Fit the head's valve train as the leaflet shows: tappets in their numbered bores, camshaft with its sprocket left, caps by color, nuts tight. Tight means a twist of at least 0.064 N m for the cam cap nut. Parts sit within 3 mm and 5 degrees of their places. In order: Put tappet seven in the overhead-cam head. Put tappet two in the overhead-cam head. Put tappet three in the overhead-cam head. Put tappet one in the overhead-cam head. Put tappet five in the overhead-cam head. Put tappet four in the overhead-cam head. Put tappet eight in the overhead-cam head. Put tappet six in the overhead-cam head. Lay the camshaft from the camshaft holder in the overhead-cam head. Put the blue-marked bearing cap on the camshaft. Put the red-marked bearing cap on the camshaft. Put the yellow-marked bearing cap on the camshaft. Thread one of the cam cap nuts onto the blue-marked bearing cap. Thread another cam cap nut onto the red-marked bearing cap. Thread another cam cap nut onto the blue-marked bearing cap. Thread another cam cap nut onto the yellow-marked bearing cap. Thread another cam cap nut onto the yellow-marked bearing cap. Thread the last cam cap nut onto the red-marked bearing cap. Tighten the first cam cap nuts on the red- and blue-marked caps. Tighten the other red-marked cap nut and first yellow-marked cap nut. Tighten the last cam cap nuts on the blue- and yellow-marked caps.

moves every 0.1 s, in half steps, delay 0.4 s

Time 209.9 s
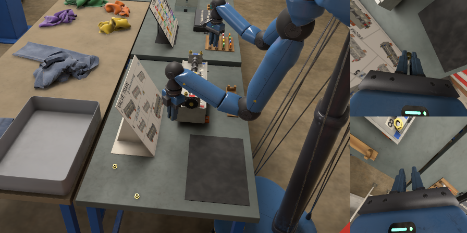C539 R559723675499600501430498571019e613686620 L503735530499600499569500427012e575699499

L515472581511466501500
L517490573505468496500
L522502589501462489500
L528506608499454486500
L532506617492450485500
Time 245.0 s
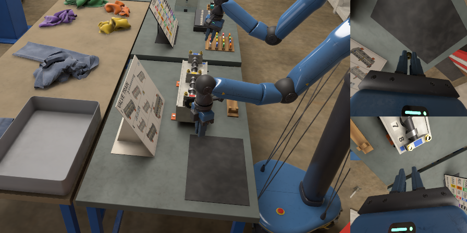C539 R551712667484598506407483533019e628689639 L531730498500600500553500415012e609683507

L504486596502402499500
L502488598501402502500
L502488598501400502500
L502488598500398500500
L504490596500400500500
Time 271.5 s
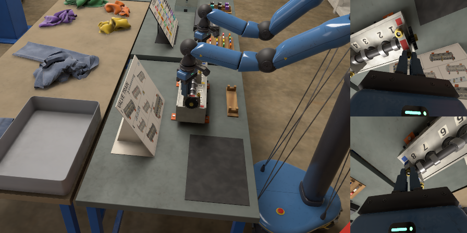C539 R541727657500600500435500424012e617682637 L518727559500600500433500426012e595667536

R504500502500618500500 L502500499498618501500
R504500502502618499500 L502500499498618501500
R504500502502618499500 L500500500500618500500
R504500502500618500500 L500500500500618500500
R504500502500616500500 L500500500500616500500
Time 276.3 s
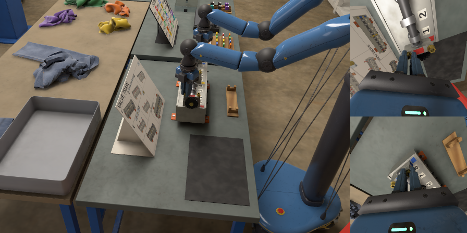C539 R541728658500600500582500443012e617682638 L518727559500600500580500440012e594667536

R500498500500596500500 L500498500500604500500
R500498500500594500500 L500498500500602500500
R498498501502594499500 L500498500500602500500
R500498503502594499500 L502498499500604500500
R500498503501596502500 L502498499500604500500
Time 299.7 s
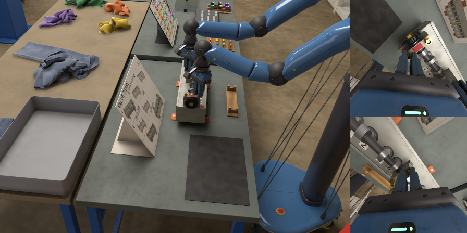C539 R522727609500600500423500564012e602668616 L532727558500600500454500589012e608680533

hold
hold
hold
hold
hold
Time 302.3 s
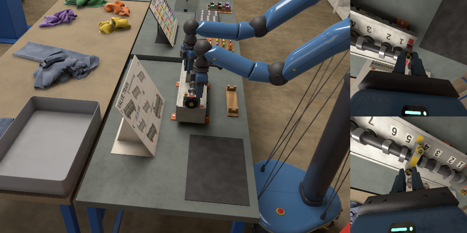C539 R522727609500600500558500418019e602668616 L532727558500600500521500402019e608680533

R500498500
hold
hold
hold
hold
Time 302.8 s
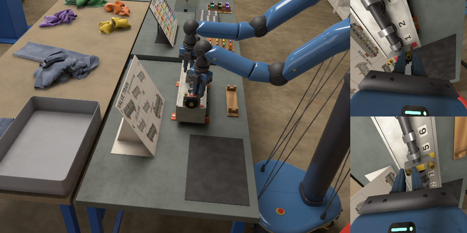C539 R522727609500600500597500475019e602668616 L532727557500600500579500439019e608681533

hold
R500500500501546502500 L501498502500546500500
R500500500501594502500 L501498502500592500500
R500500500500608500500 L503498500500606500500
R500500500500608500500 L503498500500606500500
R500500500500610500500 L503498500500608500500
R500500500500610500500 L502498499499608498500
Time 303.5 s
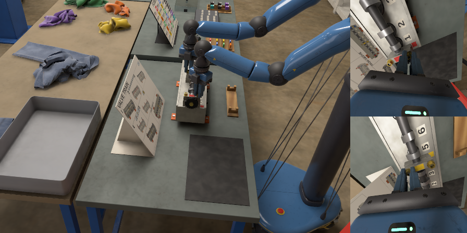C539 R522727609500600500592500462012e602668616 L532727557500600500570500429012e608681533

R500500500500610500500 L502498499499608498500
R500500500500610500500 L502498499500608500500
R500500500500610500500 L502498499500608500500
R500500500501610502500 L502498499499608498500
R500500500501610502500 L502498499499608498500
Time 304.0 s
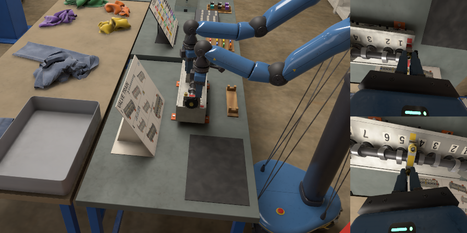C539 R522727609500600500514500401012e602668616 L532727558500600500476500403012e608681533

R500500500500610500500 L502498499500608500500
R500500500500610500500 L502498499500608500500
R500500500500610500500 L502498499500608500500
R500500500500610500500 L502498499500608500500
R500500500500610500500 L500498497500606500500
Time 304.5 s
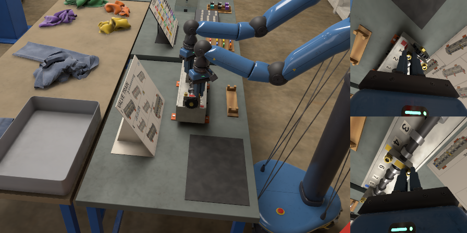C539 R522727609500600500421500438012e602668616 L532728558500600500404500471012e607680533

R500500500501610502500 L499498498500606500500
R500500500501606502500 L499498498500604500500
R500500500500582500500 L499500498500582500500
R500500500500554500500 L500500500500554500500
R500500500500528500500 L502500499500528500500
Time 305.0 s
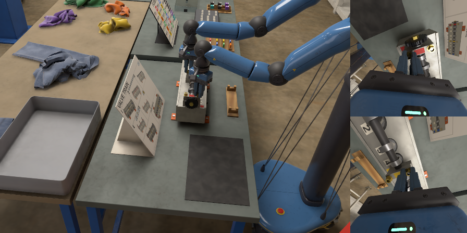C539 R522728609500600500407501537012e601668616 L532728558500600500425500566012e608680533

R500500500500510500500
hold
hold
R500500500500500500515 L502500499500500500515
R500500500500500500506 L502500499500500500506
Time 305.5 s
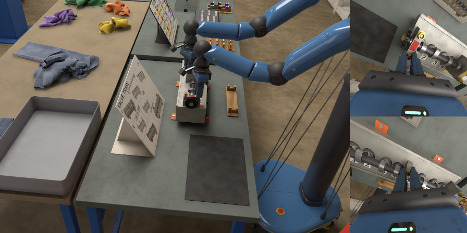C539 R522728609500600500447500585014e602668616 L532728558500600500478500598014e607680533

hold
hold
hold
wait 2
L501498502
hold
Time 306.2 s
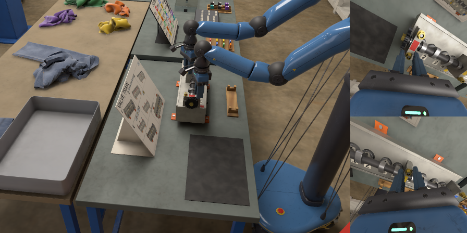C539 R522728609500600500449500586025e602668616 L532728557500600500480500598023e608681533

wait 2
R501478502500496500500 L501482504500488500500
R502458506500488500503 L501466509500470500500
R504462512500470500500 L501470519498442501500
R503480518500450500500 L504484529500416500500
R503490528500426500500 L503492535500400500500
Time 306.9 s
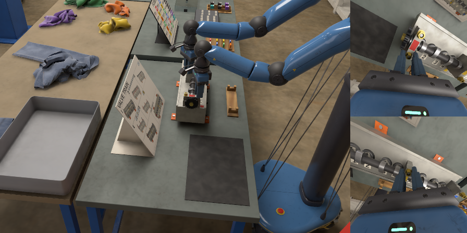C539 R522728609500600500449500586020e602668616 L532728558500600500480500598020e608680533

R502494536500406500500 L503496538500392500500
R504496539502394499500 L503496538500390500500
R504496539500390500500 L503496538500390500500
R506496538500392500500 L503498535500390500500
R506498538500392500500 L504498536500390500500
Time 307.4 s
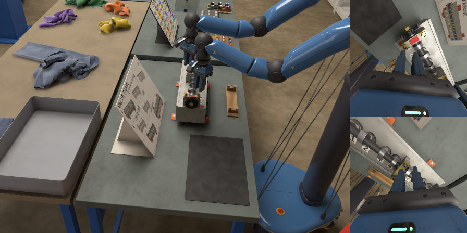C539 R523720613500600500420500560023e602668618 L533722563500600500427500568020e606679536

R504498539500392500500 L504496536500390500500
R504498539500390500500 L503496538500390500500
R504498539500390500500 L503498535500390500500
R504498536500392500500 L502498536501390502500
R506498538500392500500 L504498536501390502500
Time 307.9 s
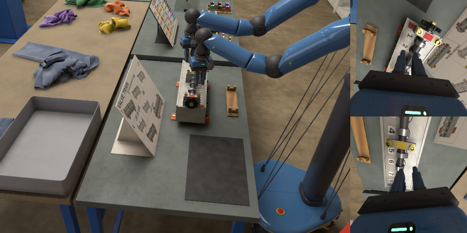C539 R523720622500600500404500474023e603670623 L533721573500600500402500481020e605676542

R506498538500392500500 L504498536502390499500
R504498539500390500500 L504498536502388499500
R503498538501390502500 L502496536500388500500
R504498539501392502500 L502498536500390500500
R504498539502392499500 L503498538501390502500
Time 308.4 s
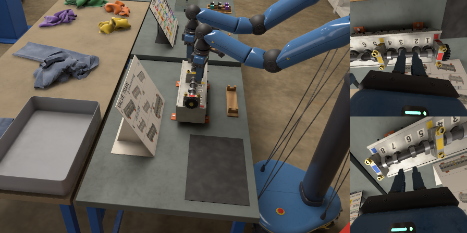C539 R524719634500600500483500401023e604670628 L534721584500600500477500403020e604673547

R504498539500392500500 L504498536501390502500
R504498539500390500500 L504498536500390500500
R506498538500390500500 L503500535500390500500
R503498538500392500500 L503500535500390500500
R503502535501398502500 L503502535500394500500
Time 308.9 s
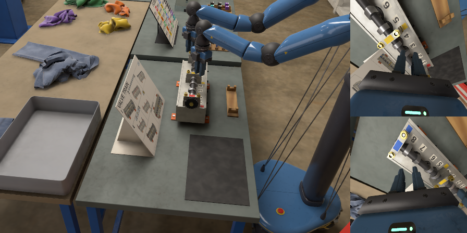C539 R525719645500600500576500435023e604670633 L535721594500600500573500432020e603668552

R504508532501410502500 L504506532500404500500
R503520520500438500500 L502514523501430502500
R501528512500466500500 L502516513501458502500
R501520504500486500500 L501512504500480500500
hold
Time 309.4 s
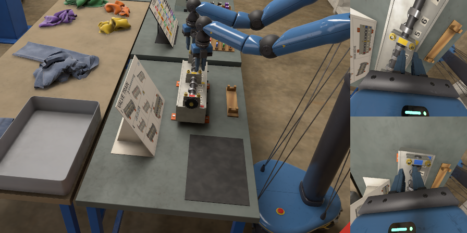C539 R526719655500600500595500531023e604669638 L536721604500600500596500528020e601662558

hold
hold
R502504499 L503504500
R500510500 L503510500
R500512500 L504512499
